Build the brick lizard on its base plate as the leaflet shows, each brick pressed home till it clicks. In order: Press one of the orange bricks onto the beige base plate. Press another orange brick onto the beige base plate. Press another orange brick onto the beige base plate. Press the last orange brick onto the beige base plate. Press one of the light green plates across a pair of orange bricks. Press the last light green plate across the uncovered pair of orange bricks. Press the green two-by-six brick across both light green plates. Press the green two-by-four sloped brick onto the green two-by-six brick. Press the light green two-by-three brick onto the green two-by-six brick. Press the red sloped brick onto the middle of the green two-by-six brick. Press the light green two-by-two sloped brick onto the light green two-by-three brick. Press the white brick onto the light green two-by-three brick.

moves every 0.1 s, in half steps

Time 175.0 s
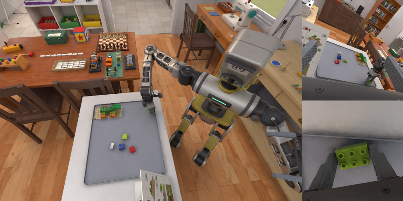C551 R503715399516599506540500408047e502641464 L593611288401507515512468594110e666677280

R500500500500500500460
R500500500500500500490
R497496499500500500490
R493474500500504500490e505506509
R483452499500510500500e511508510
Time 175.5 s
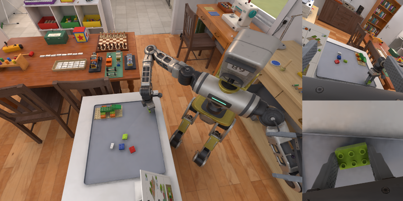C551 R502713399516599506539500408047e503641465 L593611288401507515512468594110e666677280

R465442496500522500500
R447442495500532500500
R439452493500538500500
R438464494500538500500
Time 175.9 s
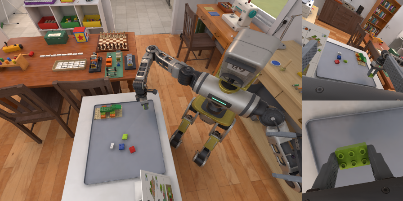C551 R492701398517599503518499402047e504642465 L593611288401507515512468594110e666677280

R438472494500538500500
R436478492500538500500
R436482495500538500500
R436484495500538500500
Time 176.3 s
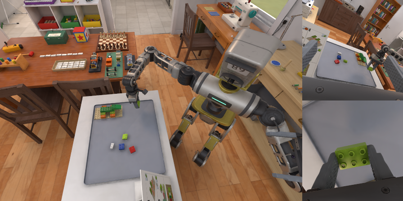C551 R478696397517598498490499401047e501642462 L593611288401507515512468594110e666677280

R438486494501538502500
R436488492501538502500
R436490495500538500500
R436492495500538500500
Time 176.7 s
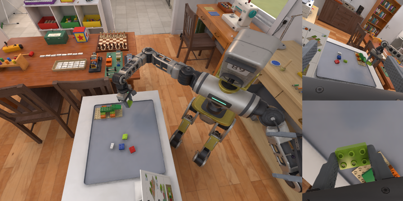C551 R464693395516598493462500408047e497641458 L593611288401507515512468594110e666677280

R438494494501538502500
R438496494501536502500
R436496495500536500500
R435496493500538500500
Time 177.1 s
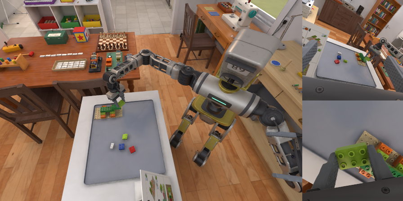C551 R452692394514598490441500420047e492641453 L593611288401507515512468594110e666677280

R435498493501538502500
R436500495501538502500
R436502495498538501500
R435504493498538501500
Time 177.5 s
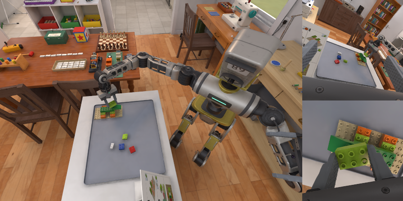C551 R438692393511598486420501440047e488641445 L593611288401507515512468594110e666677280

R436504495501538502500
R436506495501538502500e479492454 Le500498500
R436510495501538502500
R436512495501536502500
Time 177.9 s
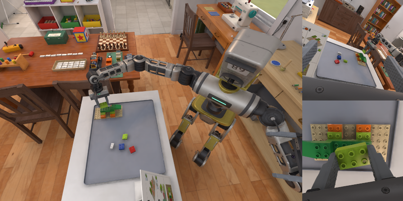C551 R424693392506598484406500465047e483640435 L593611288401507515512468594110e666677280

R444520497500532500500
R456524497500526500500
R476528498501516502500
R490528499
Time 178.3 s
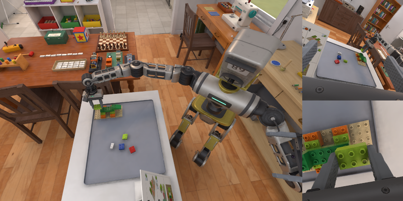C551 R413698391503599483401500487047e480642424 L593611288401507515512468594110e666677280

R498518501
hold
hold
hold
R500506500
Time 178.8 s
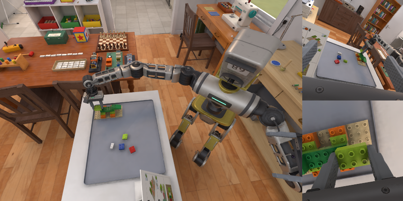C551 R413700391502599483401500487047e480643424 L593611288401507515512468594110e666677280

R500514500
R500518500498500501500
R500518500
R500514500499500503500
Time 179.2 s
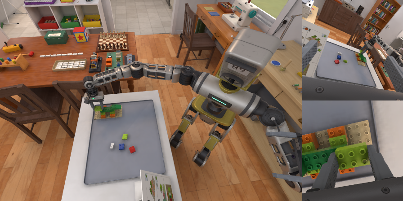C551 R413702391502598482401499487047e480644424 L593611288401507515512468594110e666677280

hold
hold
R500510500499500498505
R500506500499500498510
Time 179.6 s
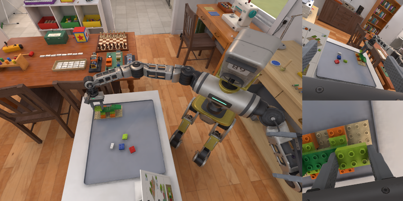C551 R413702391501598483401499487047e480644424 L593611288401507515512468594110e666677280

hold
R499496498
R499476498
R501454497500502500500
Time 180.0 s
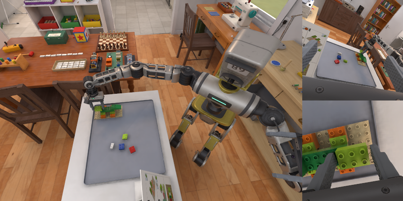C551 R413701391502598482401499487057e480643424 L593611288401507515512468594110e666677280

R510454489500514500500
R520468479498526501491
R526484473497534499500
R526492470497536499500
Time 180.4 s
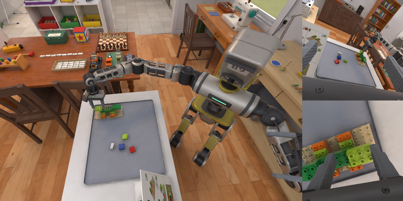C551 R416694387498598481400499504057e482641430 L593611288401507515512468594110e666677280

R527496467497538499500
R525496468496538500500
R526496470496536500500
R526498470497536499500
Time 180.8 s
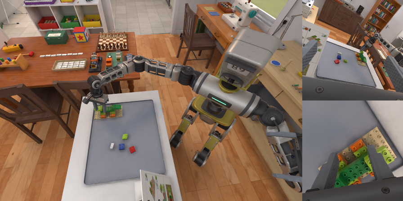C551 R422693380493598480405499531048e483641435 L593611288401507515512468594110e666677280

R528500469498538501500
R526500470498538501500
R526500470497538499500
R526500470497538499500
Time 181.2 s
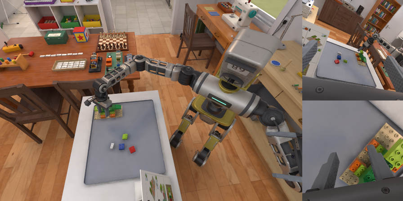C551 R427693375487597481415499553048e484641437 L593611288401507515512468594110e666677280

R526500470497536502500
R526500470497536502500
R526500470498538501500
R526500470498538501500
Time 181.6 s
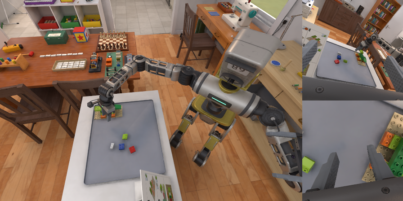C551 R433693368481597484433500574048e484641436 L593611288401507515512468594110e666677280

R527500472499538503500
R526502473499538503500e496494482
R527502472498536501500e494492478
R527502472498536501500
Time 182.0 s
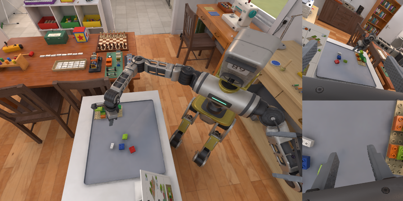C551 R439693361475596489459500591048e482640433 L593611288401507515512468594110e666677280

R526502473499538503500
R527502472499538503500
R527504472499536503500
R527504472499536503500
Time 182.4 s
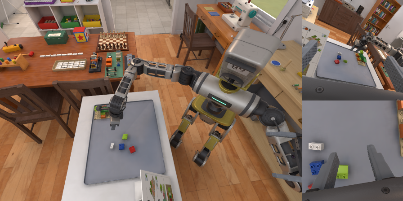C551 R445693355471596496485500599048e481640426 L593611288401507515512468594110e666677280

R527504472499538503500
R527502472499538503500
R527504472499538503500
R528506473501536502500
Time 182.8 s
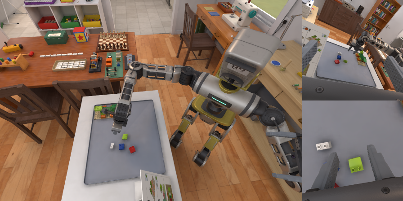C551 R451694349469595504514500599048e479640418 L593611288401507515512468594110e666677280

R528506473501536502500
R528506473499538503500e499496452
R529506471499538503500e500496451
R530506472501536502500e502498450
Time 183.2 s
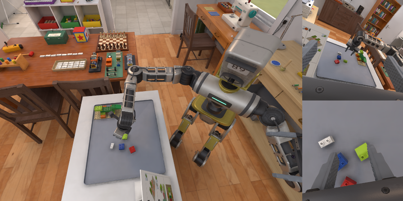C551 R457695343470595513540500591048e479640407 L593611288401507515512469594110e666677280

R530508472501536502500
R528508473502538503500
R530510472502538503500
R530510472501536502500
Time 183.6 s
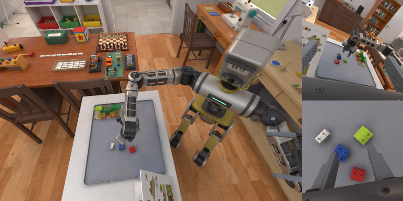C551 R463697337473594522564500577048e480641396 L593611288401507515512468594110e666677280

R530512472501536502500
R530516472501536502500
R530520472503536501500
R528522473503534501500
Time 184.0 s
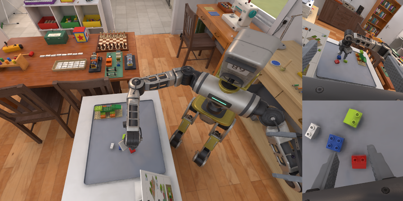C551 R469700331478593529580500559048e482643386 L593611288401507515512468594110e666677280

R524530478501528502500
R517532485501520502500
R507522493500510500500
hold
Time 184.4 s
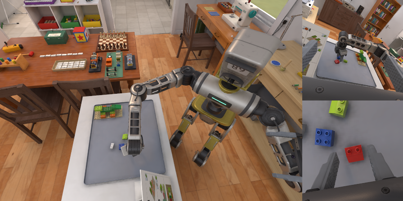C551 R473706327484593534590500543048e485647380 L593611288401507515512468594110e666677280

hold
hold
R499522498
R500542500500498500500
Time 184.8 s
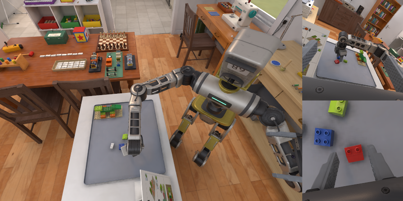C551 R473707327484593534590500543048e485647380 L593611288401507515512468594110e666677280

R500544500
R500528500
R500514500
hold
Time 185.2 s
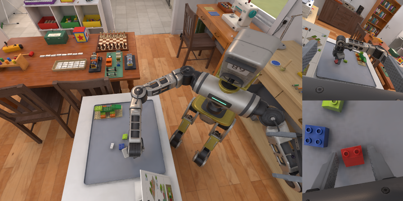C551 R473714327484593534590500544048e485650379 L593611288401507515512468594110e666677280

hold
R500498500500500500460
R500498500500500500460
R500500500500500500464
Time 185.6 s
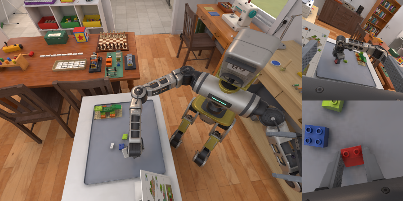C551 R473715327484593534590500544031e485650379 L593611288401507515512468594110e666677280

hold
R498496501
R494476506500496500500
R489452516500492500500
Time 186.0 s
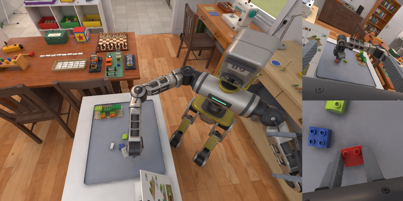C551 R473711328483593533589500546031e485649380 L593611288401507515512468594110e666677280

R474438537500480500500
R457438557500470500500
R448448569500464500500
R448460572502462499500
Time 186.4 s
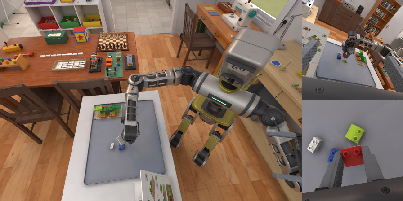C551 R464699340476593528576500565031e480643394 L593611288401507515512468594110e666677280

R448472572502462499500
R448478572500462500500
R447482570500462500500
R447484570500462500500
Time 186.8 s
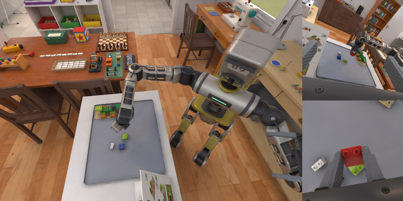C551 R454695354470593521558500582031e479640414 L593611288401507515512468594110e666677280

R448488569501462502500
R449490571501462502500
R448492569500462500500
R448496569500462500500
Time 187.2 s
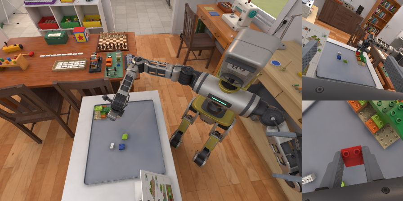C551 R441692371464593511529500596031e482640432 L593611288401507515512468594110e666677280

R448498569500462500500
R449500571500462500500
R449502571500460500500
R452508567500462500500
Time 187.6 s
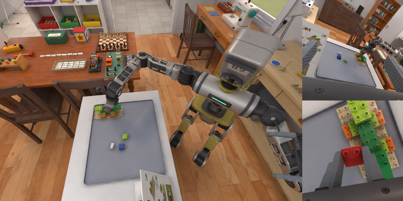C551 R430693386463593500501500600031e488641446 L593611288401507515512468594110e666677280

R461518554500470500500
R473528540501478502500
R486532520501488502500
R497528507500496500500
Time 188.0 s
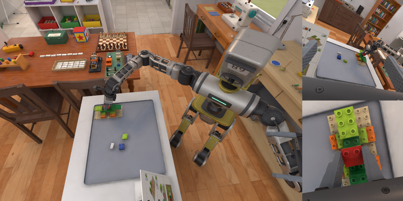C551 R425698394463593495487500599031e492642452 L593611288401507515512468594110e666677280

R500516500
hold
hold
hold
R500508500
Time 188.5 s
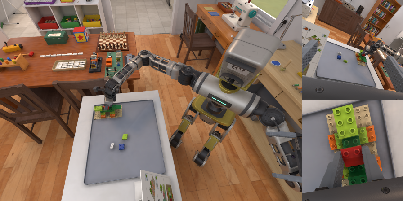C551 R425700394463593495487500599031e492642452 L593611288401507515512468594110e666677280

R500516500
R500522500
R502524499502500499500
R500526500
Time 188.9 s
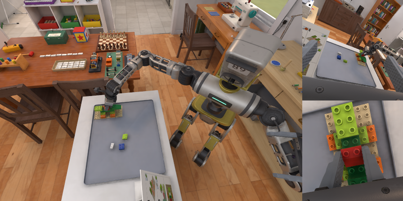C551 R425702393462592495487500599031e491642451 L593611288401507515512468594110e666677280

hold
hold
hold
R500510500501498497505
R500502500501498497510
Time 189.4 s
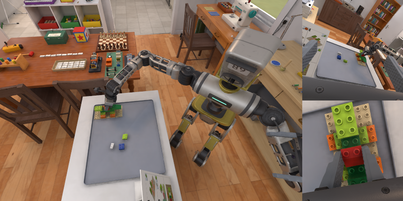C551 R426702393462593495487500599041e492642451 L593611288401507515512468594110e666677280

R500500500
R502490499500500500500
R502470499
R503452493499502503500
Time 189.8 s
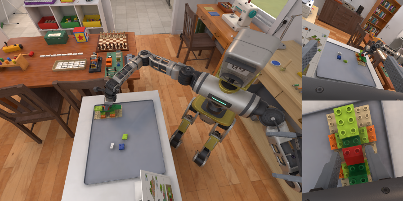C551 R426700393463593495487500599041e492642452 L593611288401507515512468594110e666677280

R522450468498504508500
R543462436498506515507
R555480417498508520500
R559494412498510520500
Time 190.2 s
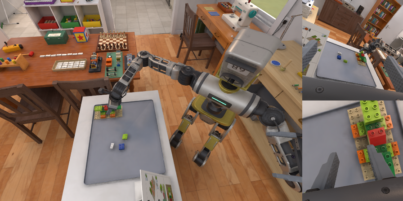C551 R435691379451587496492500600048e490642449 L593611288401507515512468594110e666677280

R561504411498510520500e469496446 Le500502500
R561508411499510522500e467494431
R559512412499510522500
R559526417498510520500
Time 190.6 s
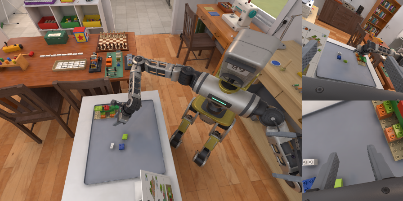C551 R448693360438578500499500600048e483641435 L593611288401507515512468594110e666677280

R555538422500510519500
R551548429500508516500
R534554449500506512500
R518552472500504507500
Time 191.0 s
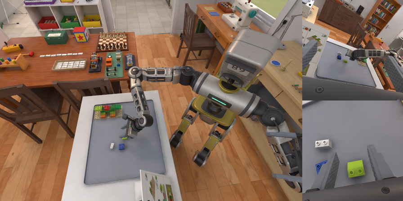C551 R457704347430571504505500600048e479646414 L593611288401507515512468594110e666677280

R506532491
hold
hold
hold
R500524500500498500500e500498496
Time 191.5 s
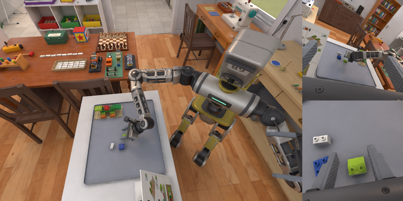C551 R457706347429571504505500600048e479648412 L593611288401507515512468594110e666677280

R498544501e501508490
R498542501
R500528500
R502514499
